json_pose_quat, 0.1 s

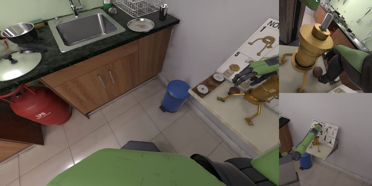R 459 -472 95, -1 2 -100, -3 100 2, 62, tips 15 8 125, 24 85 126, 7 85 125, -10 40 66. Base. Camera 119 4 487, 53 4 -84, 7 -100 0
{"arm": {"position": [0.459, -0.472, 0.095], "rotation": [0.007, 0.013, -1.000, -0.012], "gripper": 0.062, "thumb": [0.015, 0.008, 0.125], "index": [0.024, 0.085, 0.126], "middle": [0.007, 0.085, 0.125], "ring": [-0.010, 0.040, 0.066]}, "base": [0.000, 0.000, 0.000]}

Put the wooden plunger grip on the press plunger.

{"arm": {"position": [0.459, -0.472, 0.075], "middle": [0.007, 0.086, 0.125]}}
